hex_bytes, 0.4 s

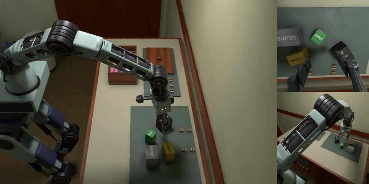R 109 940 752, 12 99 4, -25 -1 97, 69. Base. Camera 1077, 0 71 71, 100 -1 0

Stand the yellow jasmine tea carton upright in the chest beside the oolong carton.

8104538DB80A7FF7D27FD800800800
